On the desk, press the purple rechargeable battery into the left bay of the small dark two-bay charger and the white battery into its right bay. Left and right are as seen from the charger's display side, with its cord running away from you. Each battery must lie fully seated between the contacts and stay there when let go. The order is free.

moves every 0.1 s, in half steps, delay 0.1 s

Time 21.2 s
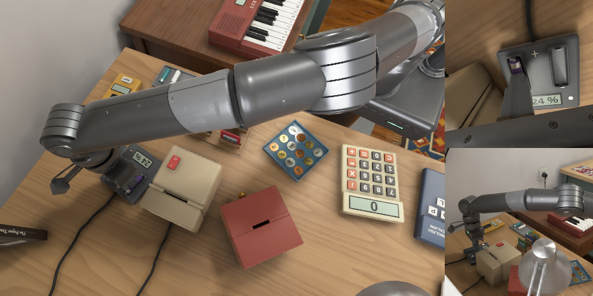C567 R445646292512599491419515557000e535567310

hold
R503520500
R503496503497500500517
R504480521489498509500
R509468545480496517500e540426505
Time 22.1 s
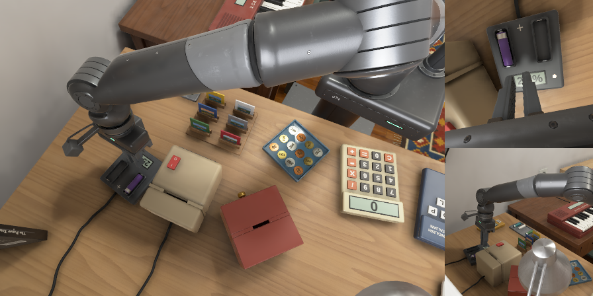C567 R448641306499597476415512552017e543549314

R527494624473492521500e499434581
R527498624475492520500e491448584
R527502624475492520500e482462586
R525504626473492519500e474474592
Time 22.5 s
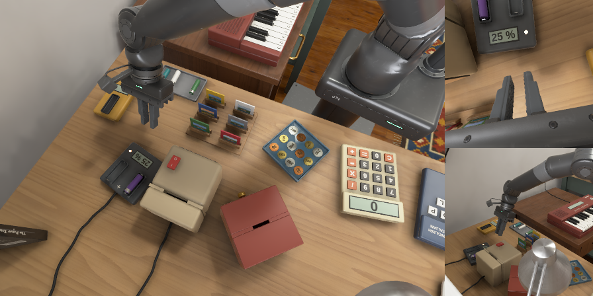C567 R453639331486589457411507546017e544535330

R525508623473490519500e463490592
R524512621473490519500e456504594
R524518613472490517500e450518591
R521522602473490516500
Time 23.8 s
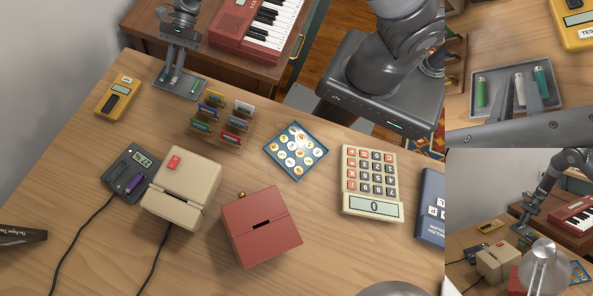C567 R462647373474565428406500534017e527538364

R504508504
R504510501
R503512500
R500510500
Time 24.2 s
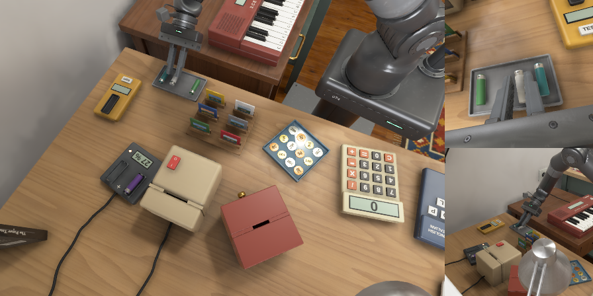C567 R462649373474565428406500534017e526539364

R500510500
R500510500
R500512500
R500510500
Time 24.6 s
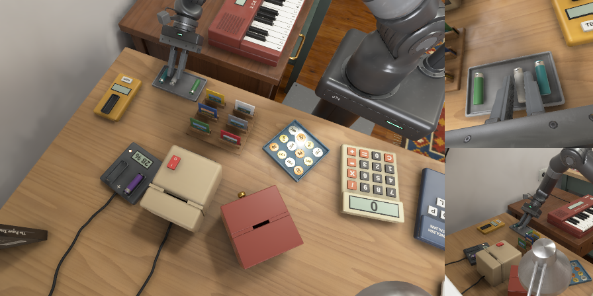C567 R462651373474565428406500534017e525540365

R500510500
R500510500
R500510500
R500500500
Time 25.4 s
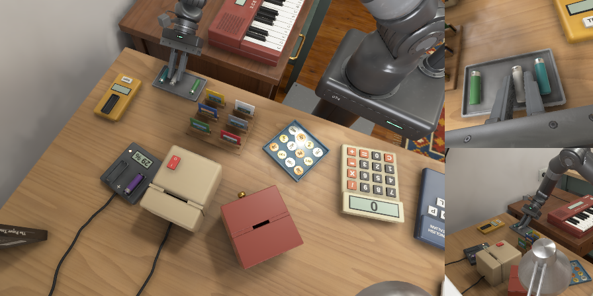C567 R462652373474565428406500534017e525541365

hold
R500498500
R500496500500500500483
hold
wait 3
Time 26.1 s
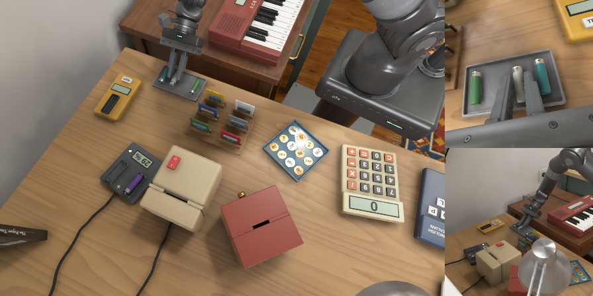C567 R462652373474565428406500534014e525541365

hold
R500498500
R501492501
R501484501
R500472500
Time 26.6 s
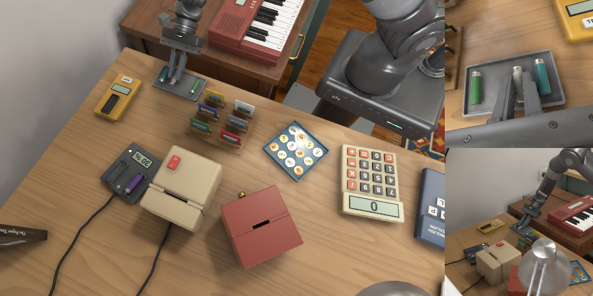C567 R462652373474565428406500534014e525540365

R499466499
R500474500
hold
hold
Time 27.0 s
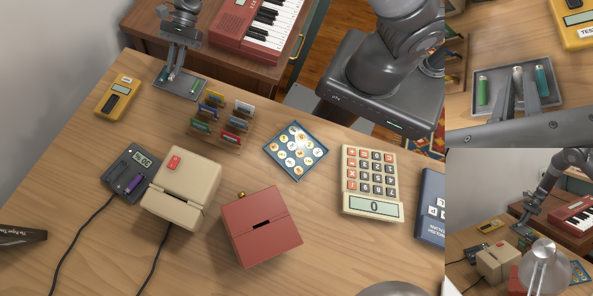C567 R462646373474565428406500534014e528537365

hold
R494486483500502500500
R486474463500506500500
R474468435500510500500
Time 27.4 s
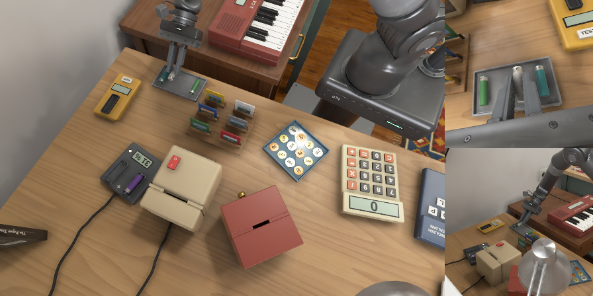C567 R462644371473565429406500535014e530535363

R464472414500512500500
R457478393500512500500e525486443
R455482386500512500500e522494440
R454488384500512500500
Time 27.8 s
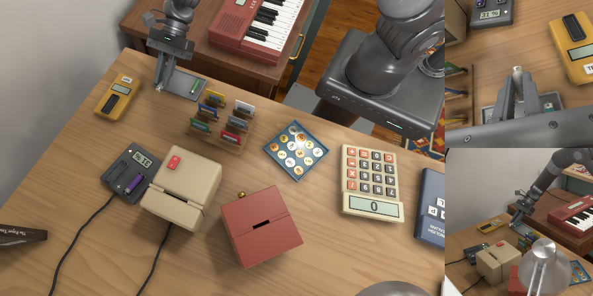C567 R455640356468565431409500542014e534532356

R452490383500510500500
R452496383500510500500
R452500383501510501500
R454502384500512503500e507520445
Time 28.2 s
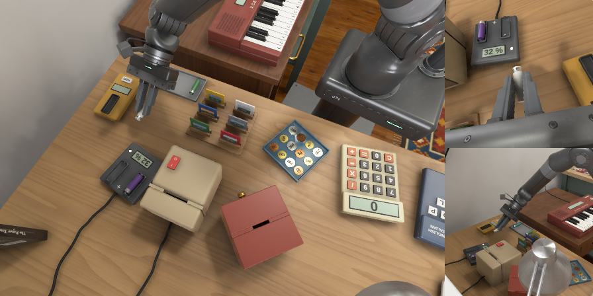C567 R444638330463565434413501549014e538533343

R454504384499512501500e502526443
R457512393500512500500
R460518407500510500500
R473526434
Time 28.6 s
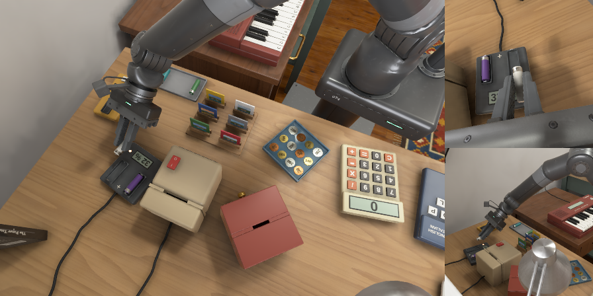C567 R435640307458565437417500555014e537539333

R483526461499504501500
R493518482
R499506493500502500500
hold
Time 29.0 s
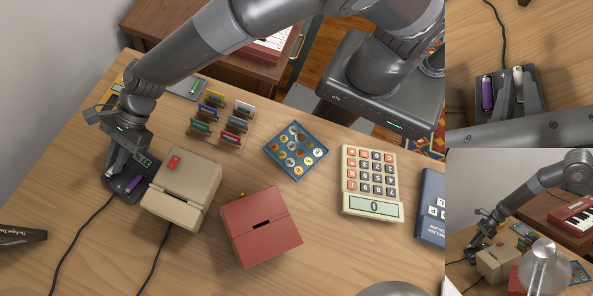C567 R432644299456564437418500557014e536543330

hold
hold
R499502501
R499506501500498500500
R499510501
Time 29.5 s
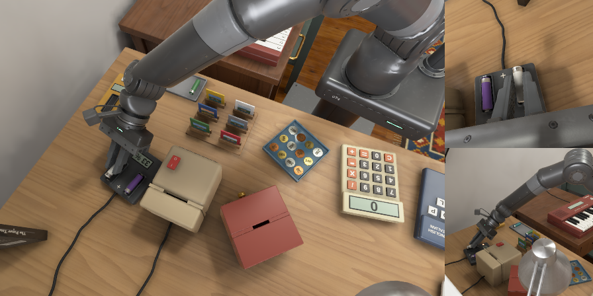C567 R432644299456565438418500558014e536543330

R500512500
R500512500
R500510500
R500510503
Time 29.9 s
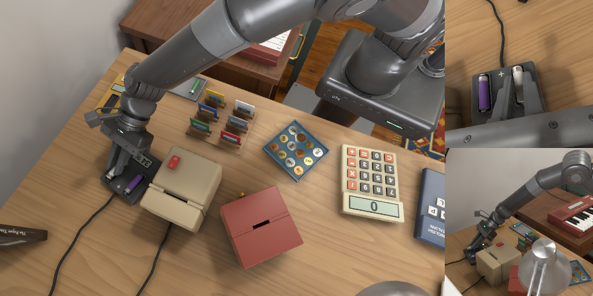C567 R432647299457565437418500557014e535544330

R500514503
R500520503
R500524503
R500528503
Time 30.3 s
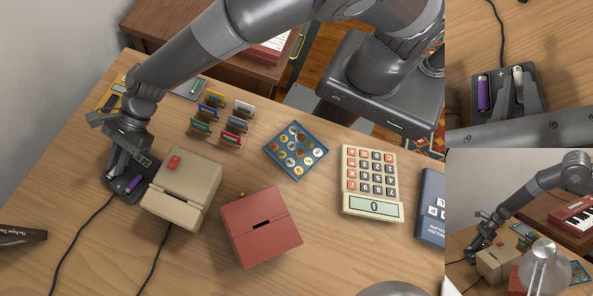C567 R432647299456564437418500557014e534545330

R500500500501500499500
hold
hold
hold
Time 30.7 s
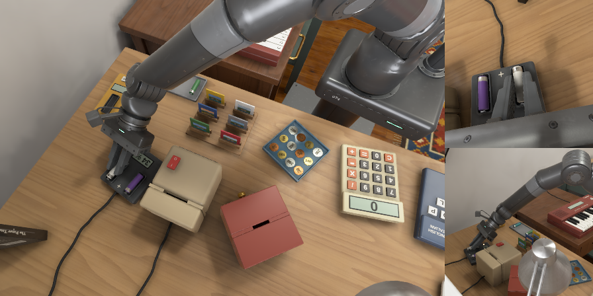C567 R432647299456564437418500557014e534544331

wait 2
R500502503501500499510
R500502503501500499504
R500496500
R500484500
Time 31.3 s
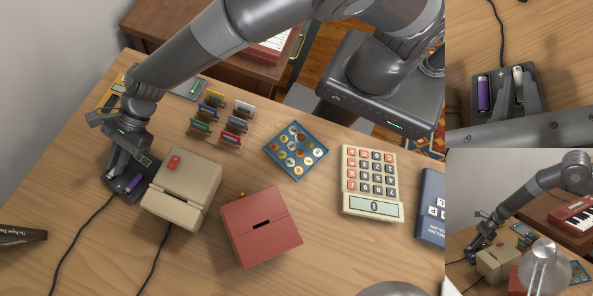C567 R432647299457564437418500557015e534544331

R500476500
R499476501
R500486500
hold
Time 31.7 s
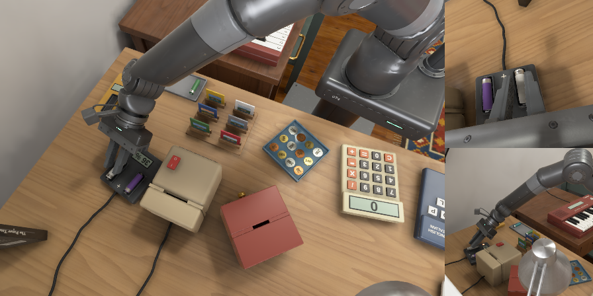C567 R432643299457565437418500557018e536542331

hold
R500500500501500501482
hold
R500498500
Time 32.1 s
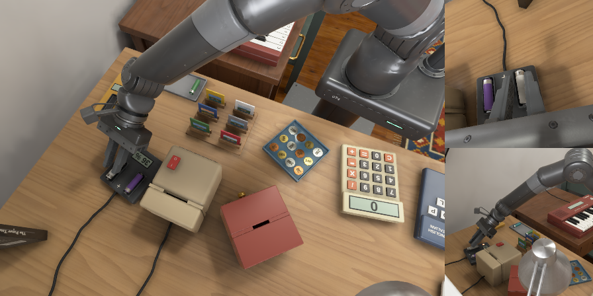C567 R432643299456565438418500557018e536542331

hold
hold
hold
R500500500
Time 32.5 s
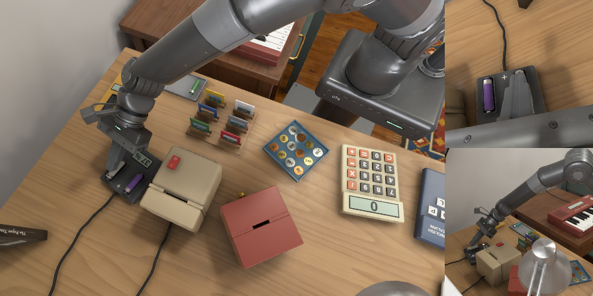C567 R432642299456565438418500557000e536542331

R500506500
R500514500
R501520501
R501520501
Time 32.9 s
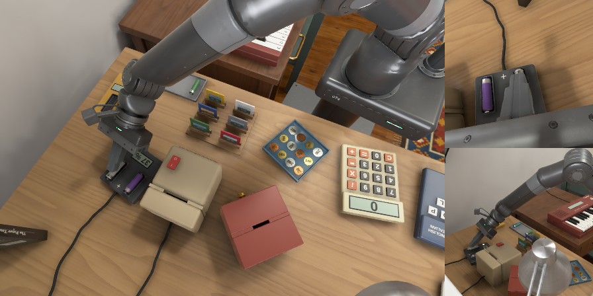C567 R432644299456565437418499557000e535543331

R503524500
R504528501
R504536501
R506544503
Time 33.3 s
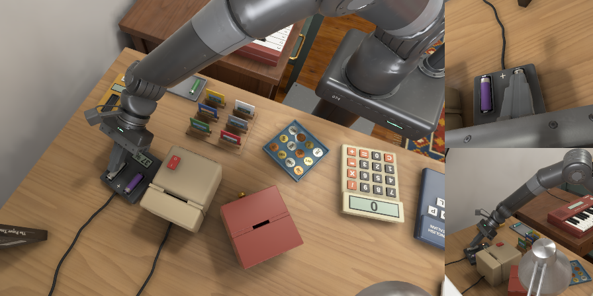C567 R432645299455563436418499557000e535543331

hold
hold
R503520503
R501496501507502493540e508496491
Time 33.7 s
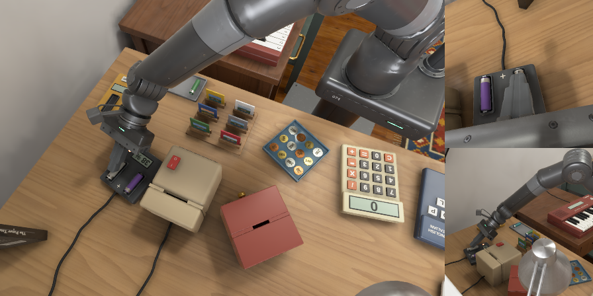C567 R432645299455562436418499557000e535543332

R506476506506502494540e517484494
R511456506503500497540
R518446513501500499540
R524446513501500499540
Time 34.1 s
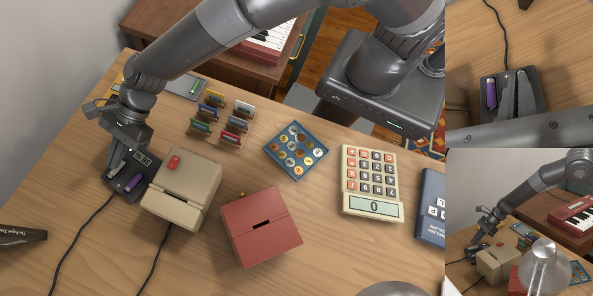C567 R434638301456564437418500557012e539538332

R524458513500500500540
R520474511500500500540
R513488507500500500540
R506494503500500500540
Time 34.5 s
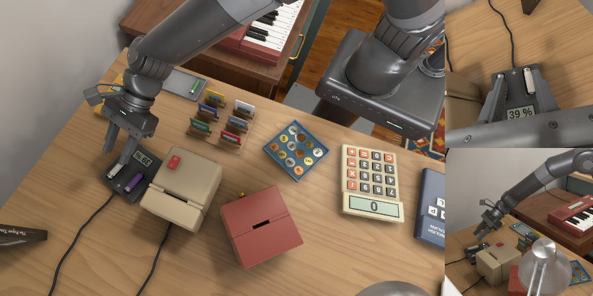C567 R438632303456564437418500557048e543532334

R500500500500500500540
R499500501500500500539
hold
R500500500
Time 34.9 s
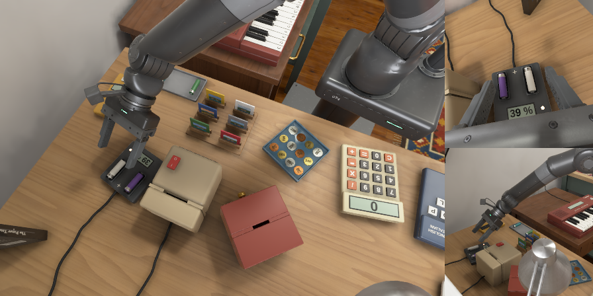C567 R438632303456564437418500557079e543532334

hold
hold
hold
hold
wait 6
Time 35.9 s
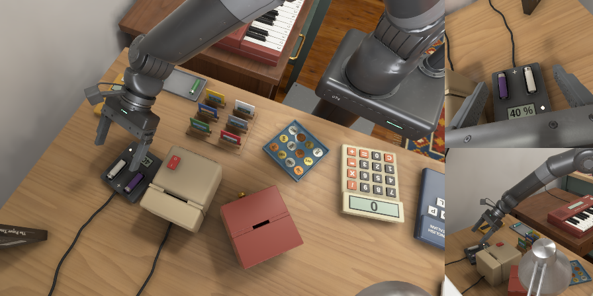C567 R438632303456564437418500557096e543532334

hold
hold
hold
hold
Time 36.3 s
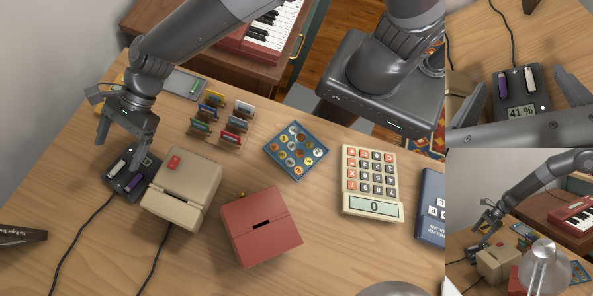C567 R438632303456564437418500557096e543532334

done
